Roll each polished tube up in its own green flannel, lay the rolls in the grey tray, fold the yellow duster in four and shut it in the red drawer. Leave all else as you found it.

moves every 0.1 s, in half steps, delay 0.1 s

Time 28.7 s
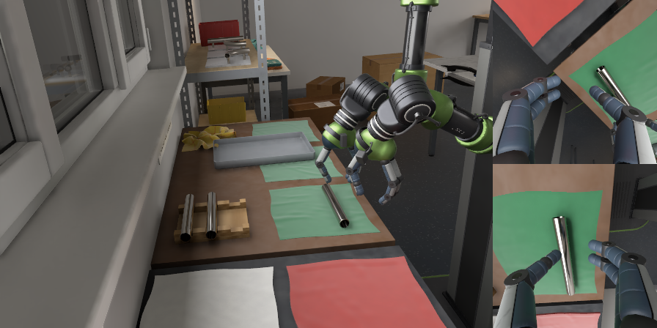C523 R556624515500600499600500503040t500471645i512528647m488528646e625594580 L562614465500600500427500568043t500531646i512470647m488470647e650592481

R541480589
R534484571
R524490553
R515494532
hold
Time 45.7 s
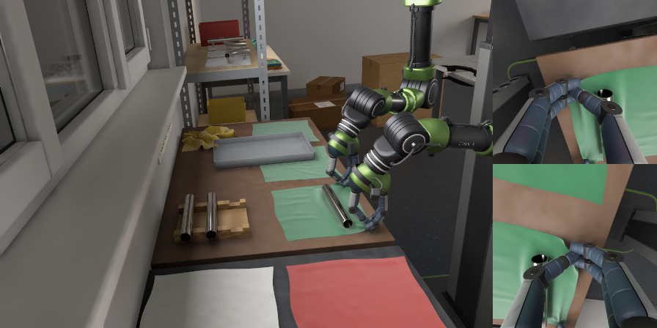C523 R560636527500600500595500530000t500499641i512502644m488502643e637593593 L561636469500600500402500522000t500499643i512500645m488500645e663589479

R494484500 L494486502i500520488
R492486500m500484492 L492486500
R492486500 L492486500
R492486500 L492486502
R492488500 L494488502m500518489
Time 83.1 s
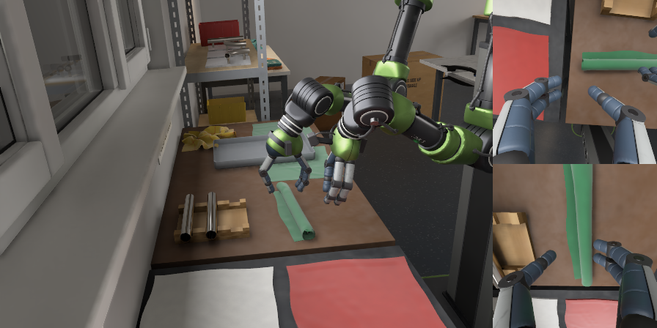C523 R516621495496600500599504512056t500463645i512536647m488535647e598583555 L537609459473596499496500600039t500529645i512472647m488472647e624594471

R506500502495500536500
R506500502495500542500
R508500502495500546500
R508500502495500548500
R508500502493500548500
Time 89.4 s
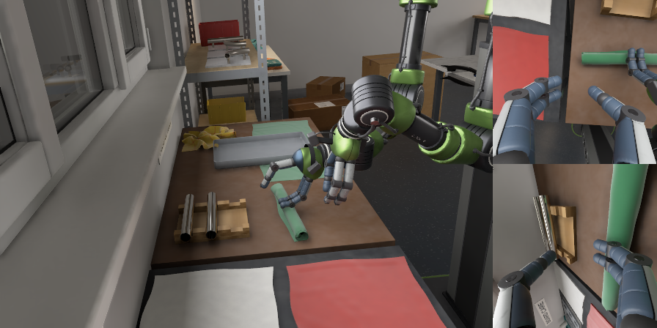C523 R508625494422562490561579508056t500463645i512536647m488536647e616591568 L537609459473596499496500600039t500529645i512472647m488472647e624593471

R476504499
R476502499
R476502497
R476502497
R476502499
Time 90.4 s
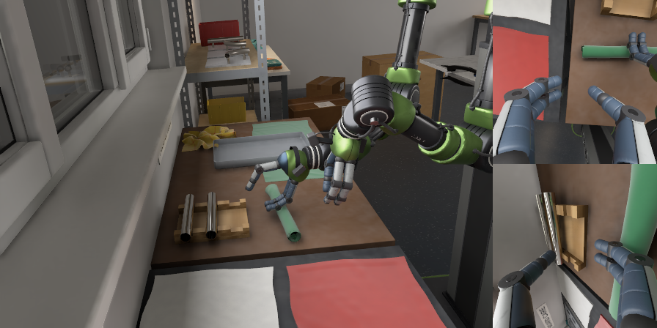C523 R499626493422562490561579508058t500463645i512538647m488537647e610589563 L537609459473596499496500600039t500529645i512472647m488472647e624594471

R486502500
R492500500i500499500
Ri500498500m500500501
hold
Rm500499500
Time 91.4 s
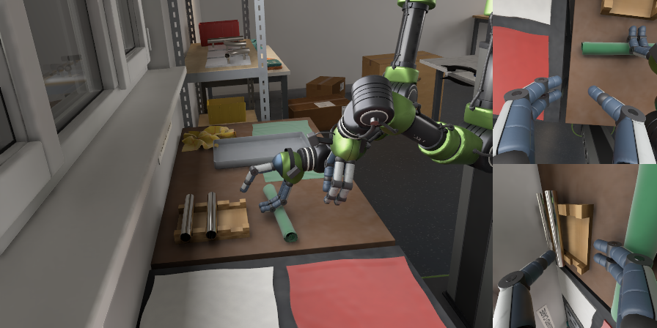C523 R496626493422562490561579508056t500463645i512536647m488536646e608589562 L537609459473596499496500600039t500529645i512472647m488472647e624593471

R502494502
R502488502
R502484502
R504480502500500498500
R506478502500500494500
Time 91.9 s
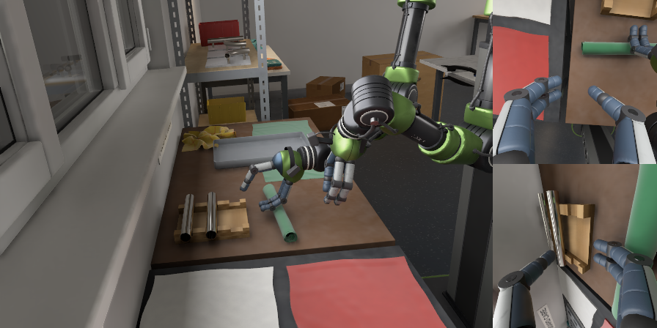C523 R496624493422562490561579508056t500463645i512536647m488536646e609589562 L537609459473596499496500600039t500529645i512472647m488472647e624593471

R510480504500500486500
R512484504503500476500
R516490504503502466500
R520494505505500460500
R524498503505500454500
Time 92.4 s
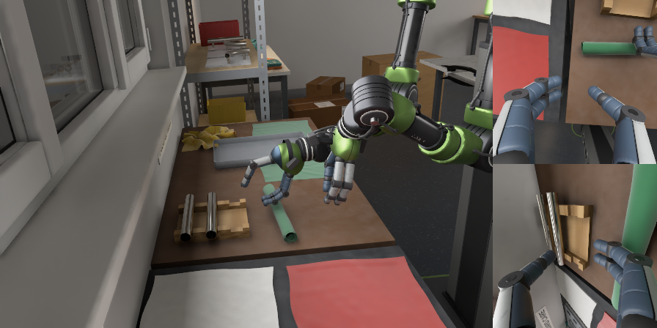C523 R498622493431571492571570508056t500463645i512536647m488536646e608589562 L537609459473596499496500600039t500529645i512472647m488472647e624593471

R524498503505500452500
R524500501505500452500
R526500503505500450500
R526502503505498450500
R524500503505498450500
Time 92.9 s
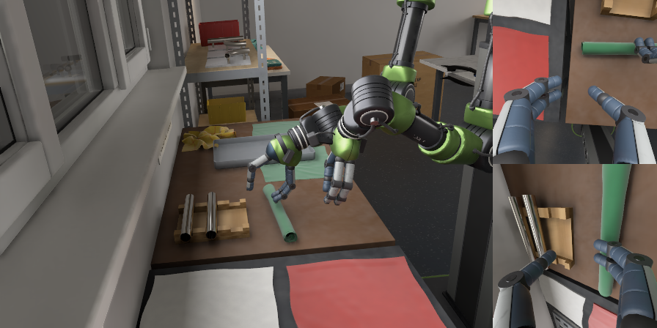C523 R503623494456590495589544510056t500463645i512536647m488536646e604587559 L537609459473596499496500600039t500529645i512472647m488472647e624593471

R524500503505498450500
R524500503505500450500
R522500505505500454500
R520500505505500460500
R516500502505500468500
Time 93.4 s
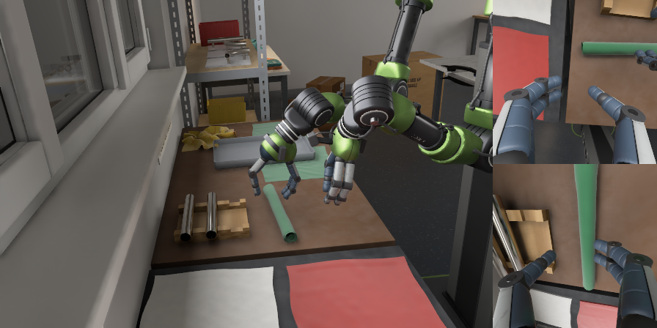C523 R508624494487599498598513511056t500463645i512536647m488536646e596582554 L537609459473596499496500600039t500529645i512472647m488472647e624594471

R512498502503500476500
hold
hold
hold
hold
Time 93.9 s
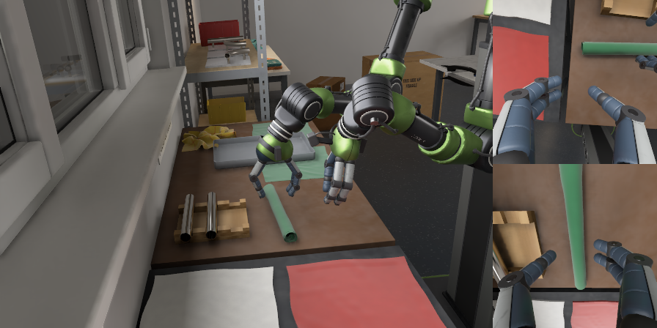C523 R510624494500600500599500512056t500463645i512536647m488536646e592580553 L537609459473596499496500600039t500529645i512472647m488472647e624594471

R502502502t500503500i500497500m500497500
R504506502t500507499i500495499m500495499
R504514502t500503500i500497500m500497500
R506522504t500508499i500493499m500494499
R506528504t500499501i500500501m500500501
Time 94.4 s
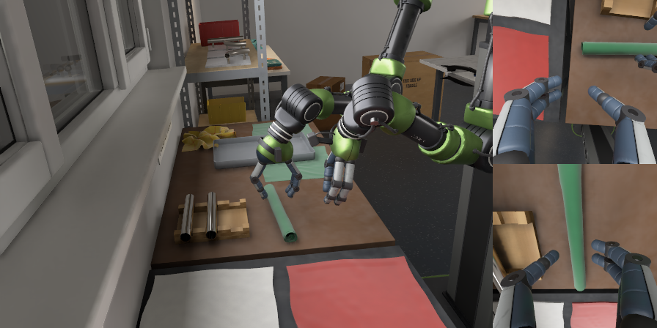C523 R510626494500600500599500512044t500469645i512531646m488531646e593581553 L537609459473596499496500600039t500529645i512472647m488472647e624594471

R506532504
R506532502t500496501
R504532502i500502500
R502530500500500500500
R502528502
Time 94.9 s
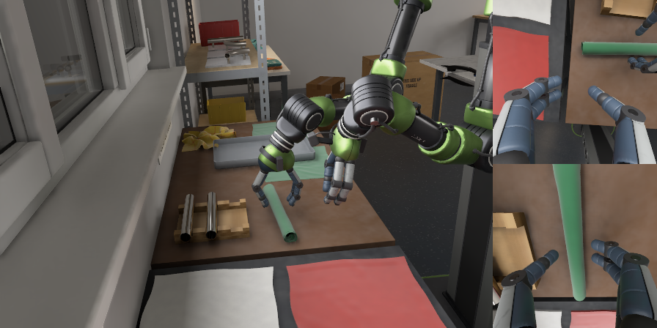C523 R511633495500600500599500512050t500466646i512533647m488533647e594581554 L537609459473596499496500600039t500529645i512472647m488472647e624594471

R502524500
R502520502
R502516502
R502512502
hold
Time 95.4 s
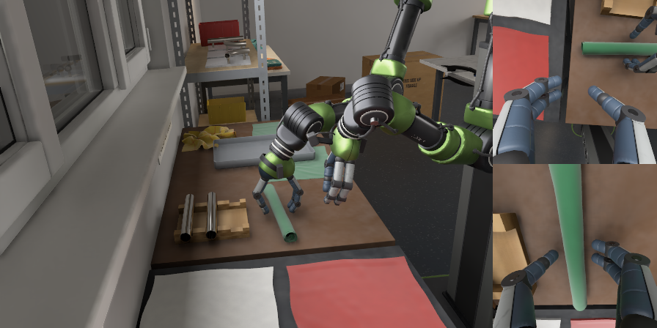C523 R511636495500600500599500512050t500466646i512533647m488533647e594581554 L537609459473596499496500600039t500529645i512472647m488472647e624594471

hold
hold
hold
Rt500505500i500495500m500496500
Rm500495500
Rt500506500i500495500m500495500
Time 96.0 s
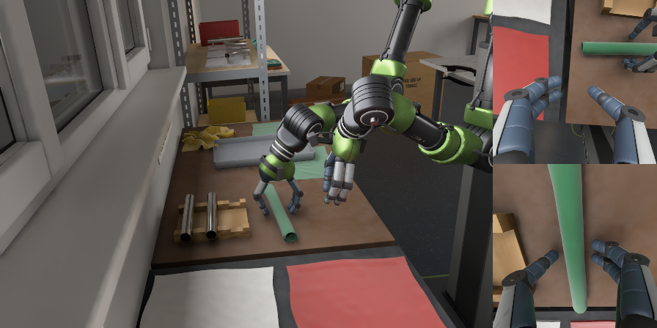C523 R511637495500600500599500512044t500469646i512530647m488530647e594581554 L537609459473596499496500600039t500529645i512472647m488472647e624594471

Rt500506500i500494500m500495500
Rt500506500i500494500m500495500
Rt500506500i500494500m500495500
Rt500506500i500494500m500495500
Rt500506500i500494500m500495500
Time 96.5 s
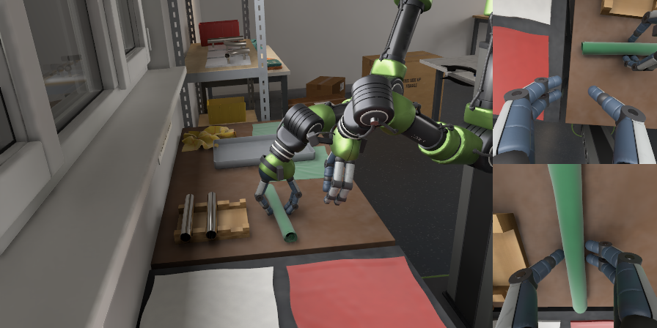C523 R511637495500600500599500512028t500478646i512522647m488523647e594581554 L537609459473596499496500600039t500529645i512472647m488472647e624594471

Rt500506500i500494500m500495500
Rt500507500i500494500m500494500
Rt500502499i500493499
Ri500497499m500493499
Rm500492499
Rm500492499
Rt500507498i500494498m500495498
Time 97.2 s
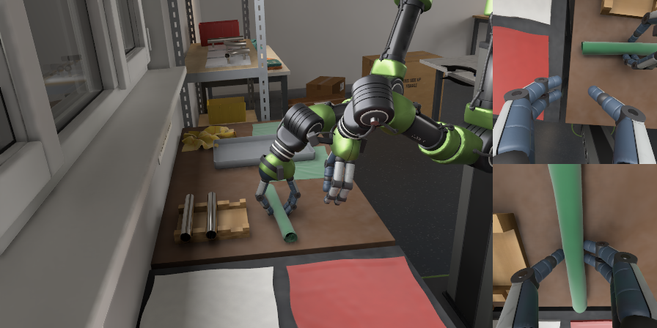C523 R511636495500600500599500512026t500477646i512520648m488520648e594581554 L537609459473596499496500600039t500529645i512472647m488472647e624594471

Rt500513496i500490497m500491496
Rt500519493i500486495m500486494
Ri500485495
hold
hold
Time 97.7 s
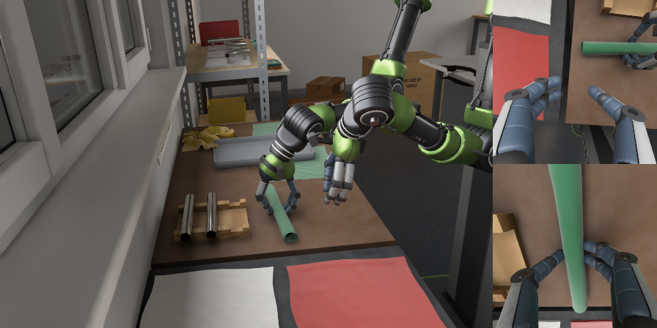C523 R511637495500600500599500512025t500478646i512520647m488520647e594581554 L537609459473596499496500600039t500529645i512472647m488472647e624594471

hold
hold
hold
hold
hold
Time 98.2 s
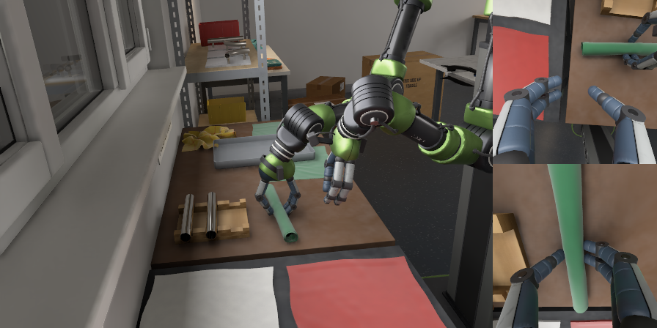C523 R511637495500600500599500512025t500478646i512520647m488520647e594581554 L537609459473596499496500600039t500529645i512472647m488472647e624594471

hold
hold
hold
hold
hold
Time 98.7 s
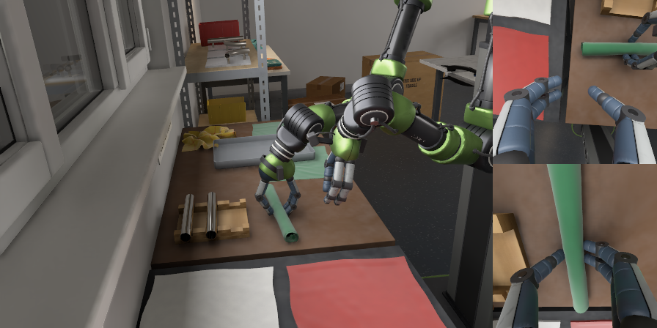C523 R511637495500600500599500512025t500478646i512520647m488520647e594581554 L537609459473596499496500600039t500529645i512472647m488472647e624594471

hold
hold
hold
hold
hold
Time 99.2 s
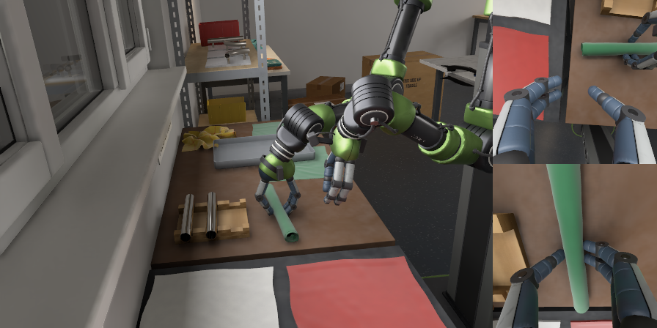C523 R511637495500600500599500512025t500478646i512520647m488520647e594581554 L537609459473596499496500600039t500529645i512472647m488472647e624594471

hold
hold
hold
hold
hold
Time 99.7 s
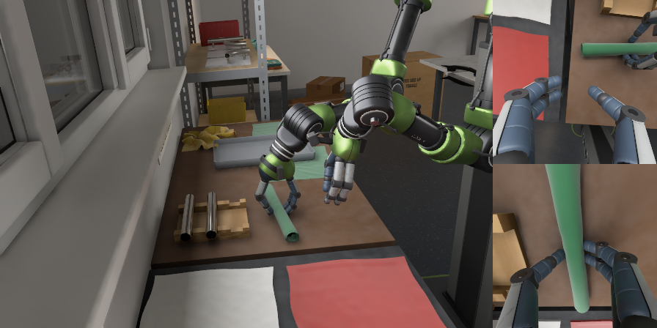C523 R511636495500600500599500512025t500478646i512520647m488520647e594581554 L537609459473596499496500600039t500529645i512472647m488472647e624593471

hold
hold
hold
hold
hold
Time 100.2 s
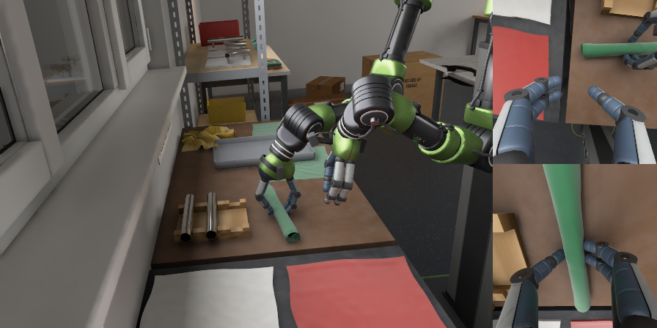C523 R511636494500600500599500512025t500478646i512520647m488521647e594581554 L537609459473596499496500600039t500529645i512472647m488472647e624593471

hold
hold
hold
hold
hold
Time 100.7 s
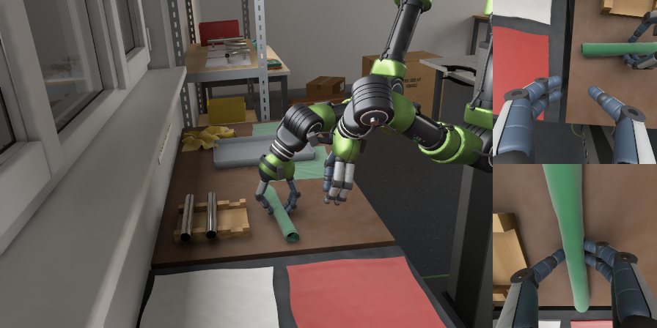C523 R511636494500600500599500512025t500479645i512520647m488520647e594581554 L537609459473596499496500600039t500529645i512472647m488472647e624593471

hold
hold
hold
hold
hold
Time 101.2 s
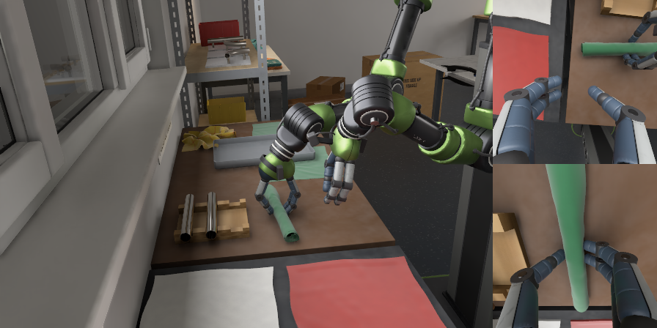C523 R511636494500600500599500512024t500479645i512520647m488520647e594581554 L537609459473596499496500600039t500529645i512472647m488472647e624593471

hold
hold
hold
hold
hold
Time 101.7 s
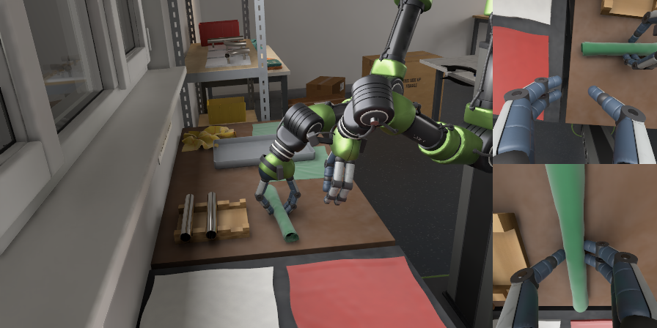C523 R511636495500600500599500512024t500479645i512520647m488520647e594581554 L537609459473596499496500600039t500529645i512472647m488472647e624593471

hold
hold
hold
hold
hold
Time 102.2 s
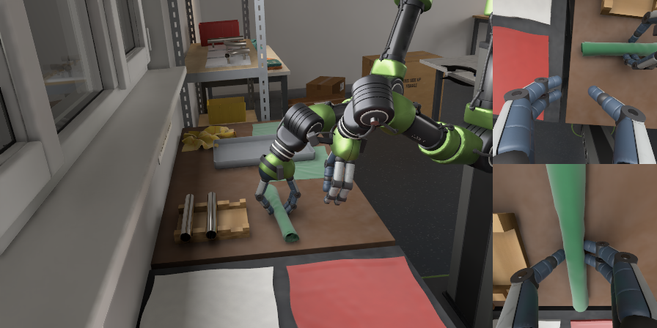C523 R511636495500600500599500512024t500479645i512520647m488520647e594581554 L537609459473596499496500600039t500529645i512472647m488472647e624593471

hold
hold
hold
hold
hold
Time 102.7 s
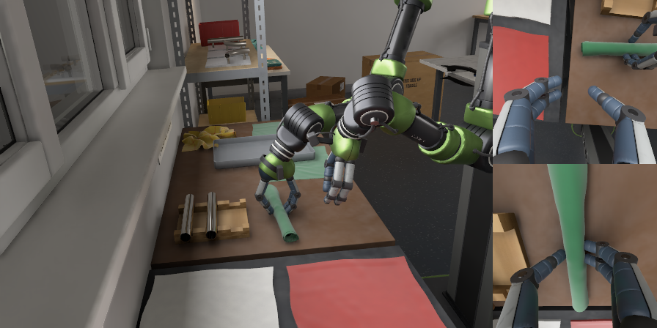C523 R511636494500600500599500512024t500479645i512520647m488520647e594581554 L537609459473596499496500600039t500529645i512472647m488472647e624593471

hold
hold
hold
hold
hold
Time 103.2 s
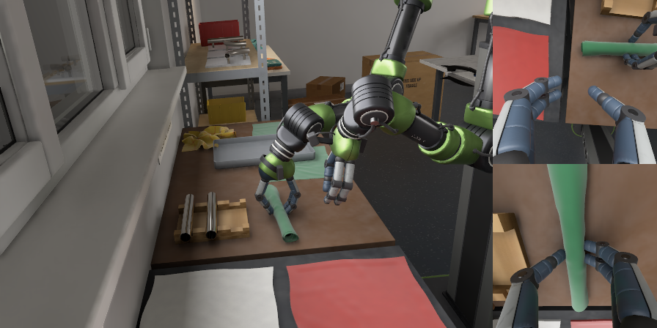C523 R511636494500600500599500512024t500479645i512520647m488520647e594581554 L537609459473596499496500600039t500529645i512472647m488472647e624593471

hold
hold
hold
hold
hold
hold
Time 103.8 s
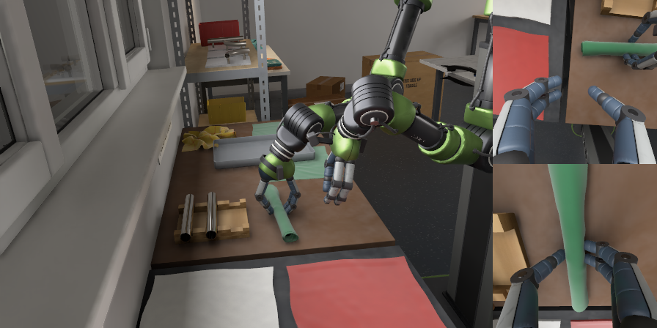C523 R511636495500600500599500512024t500479645i512520647m488520647e594581554 L537609459473596499496500600039t500529645i512472647m488472647e624594471

hold
R502498502
R502494502
R502486502
R502478502
R500468500
R500462500
R500458500
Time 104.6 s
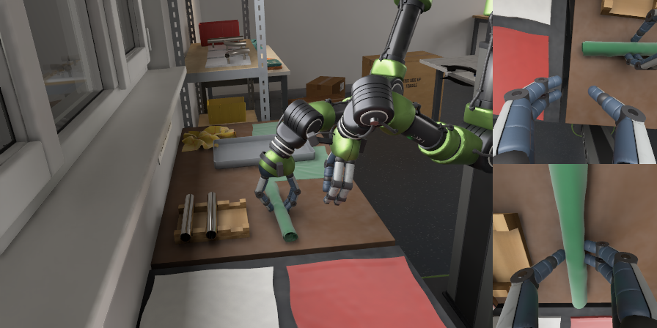C523 R511633495500600500599500512024t500479645i512520647m488520647e594581553 L537609459473596499496500600039t500529645i512472647m488472647e624594471

R502458504500502500500
R502458512500506500500
R503458526500512500500
R505460546500518500500
R506460566500526500500
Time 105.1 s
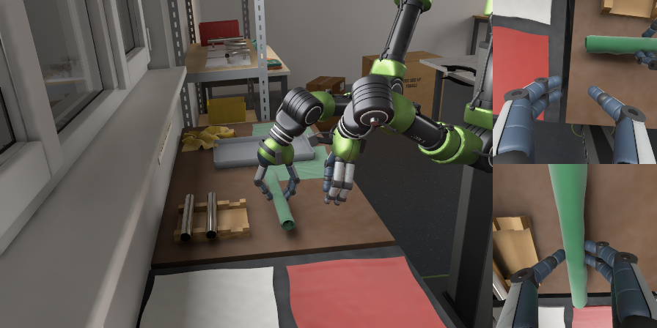C523 R511625497500600500600500507024t500479645i512520647m488520647e594582554 L537609459473596499496500600039t500529645i512472647m488472647e624594471

R507462586500534500500
R507464602500542500500
R507468610500546500500
R505474616500548500500
R503480618500548500500
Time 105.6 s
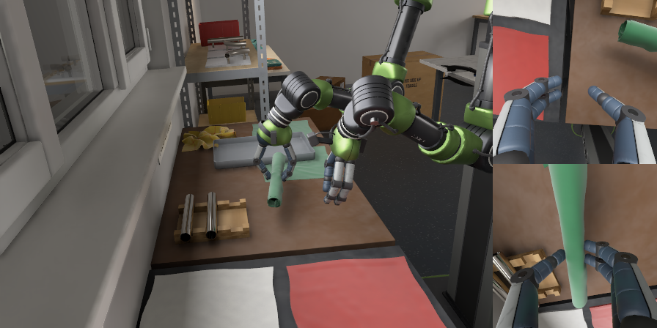C523 R512619516500600499598500481024t500479645i512520647m488520647e597585561 L537609459473596499496500600039t500529645i512472647m488472647e624594471

R500486622502550498500
R498492624502550498500
R496496626502552498500
R496498626502552500500
R496498626502552500500
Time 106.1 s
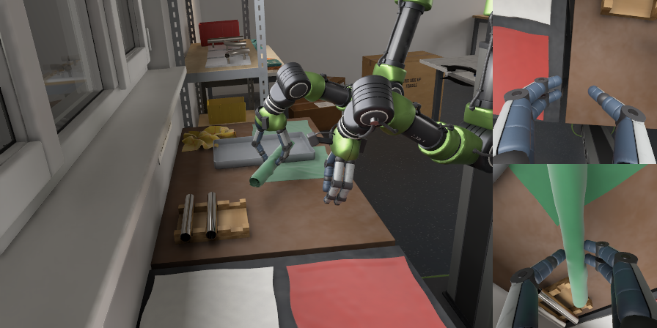C523 R511618542500600500584500446024t500479645i512520647m488520647e599588569 L537609459473596499496500600039t500529645i512472647m488472647e624594471

R496498626500552500500
R496496626500552500500
R496498626500552500500
R496498626502552500500
R496498626502552500500
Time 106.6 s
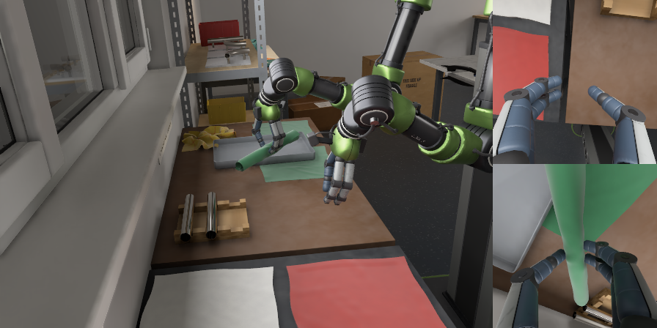C523 R510618563500600499564499423024t500479645i512520647m488520647e599589575 L537609459473596499496500600039t500529645i512472647m488472647e624594471

R494498626502550500500
R494498626502550500500
R494498624500550500500
R496498624500550500500
R496500620502550500500
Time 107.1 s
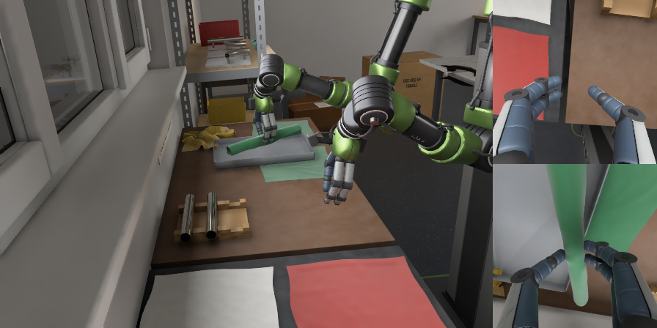C523 R509618587500600499534499406024t500479645i512520647m488520647e596588581 L537609459473596499496500600039t500529645i512472647m488472647e624594471

R497502612502544500500
R495506602502538500500
R495512588502530500500
R496518576500524500500
R494522564500518500500
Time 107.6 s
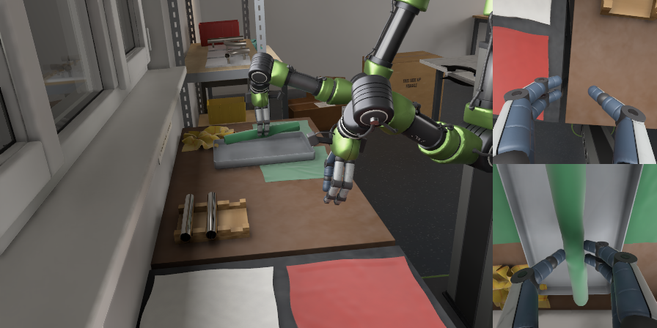C523 R507620607500600500510500400024t500479645i512520647m488520647e592586586 L537609459473596499496500600039t500529645i512472647m488472647e624594471

R494526554500514500500
R495528544502510500500
R497530532502508502500
R499532520
R502532512
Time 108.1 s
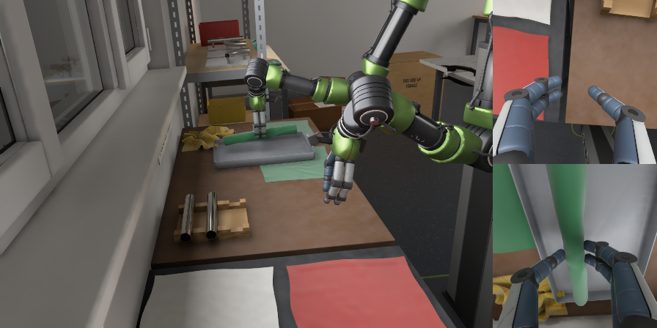C523 R506626615500600500502500400024t500479645i512520647m488520647e591586589 L537609459473596499496500600039t500529645i512472647m488472647e624594471

R502532504
R502528502
R502522500
R502514500
hold
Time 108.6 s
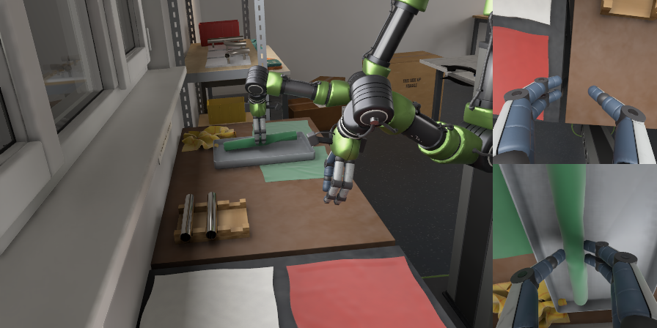C523 R506631616500600500502500400024t500479645i512520647m488520647e592586589 L537609459473596499496500600039t500529645i512472647m488472647e624594471

R502502500
hold
hold
hold
hold
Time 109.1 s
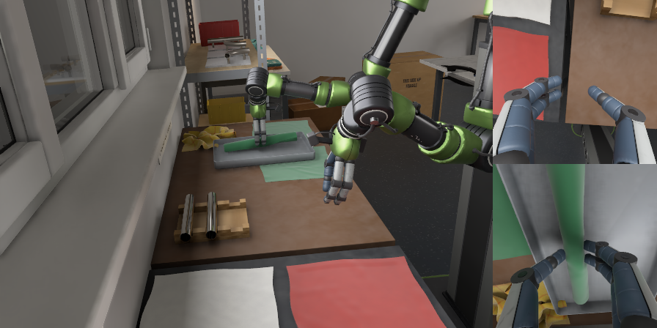C523 R506632616500600500502500400024t500479645i512520647m488520647e592586589 L537609459473596499496500600039t500529645i512472647m488472647e624594471

hold
hold
hold
hold
hold
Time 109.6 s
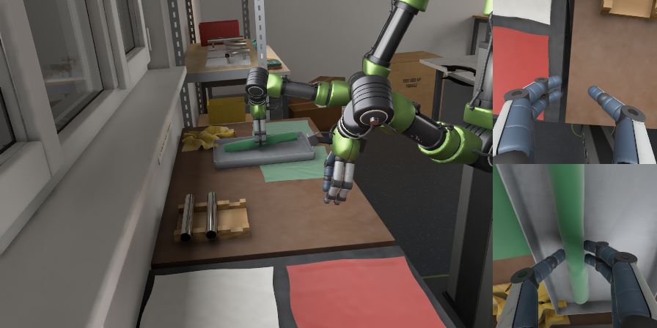C523 R506632616500600500502500400024t500479645i512520647m488520647e592586589 L537609459473596499496500600039t500529645i512472647m488472647e624594471

hold
hold
hold
hold
hold
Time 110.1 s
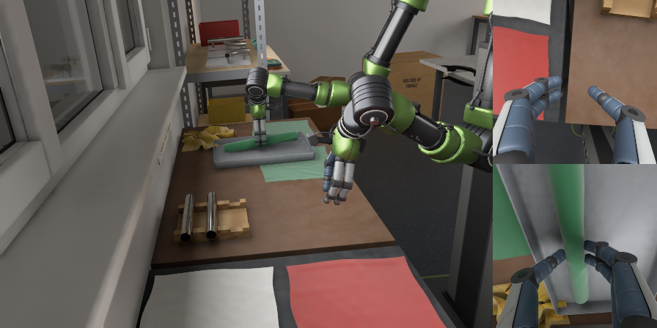C523 R506632616500600500502500400024t500479645i512520647m488520647e592586589 L537609459473596499496500600039t500529645i512472647m488472647e624594471

hold
hold
hold
hold
hold
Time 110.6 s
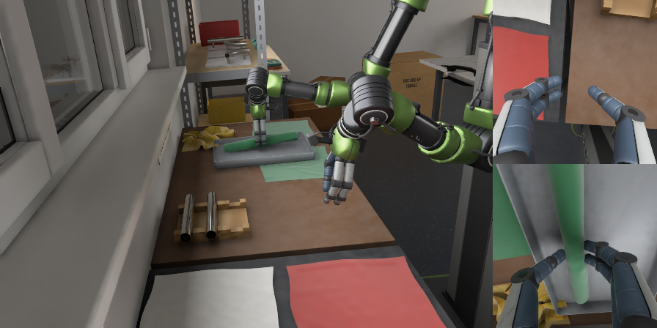C523 R506632616500600500502500400024t500479645i512520647m488520647e592586589 L537609459473596499496500600039t500529645i512472647m488472647e624594471

hold
hold
hold
hold
hold
hold
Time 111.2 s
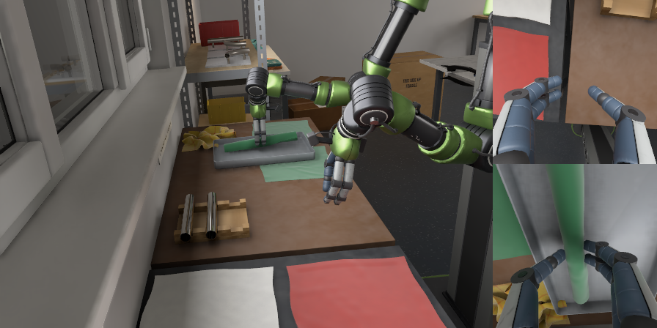C523 R506632616500600500502500400024t500479645i512520647m488520647e592586589 L537609459473596499496500600039t500529645i512472647m488472647e624594471

hold
hold
hold
hold
hold
hold
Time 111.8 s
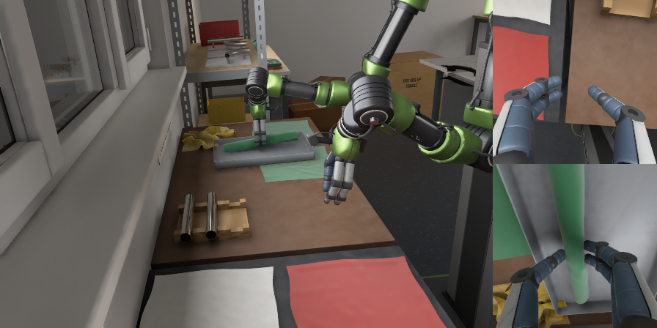C523 R506632616500600500502500400024t500479645i512520647m488520647e592586589 L537609459473596499496500600039t500529645i512472647m488472647e624594471

hold
hold
hold
hold
hold
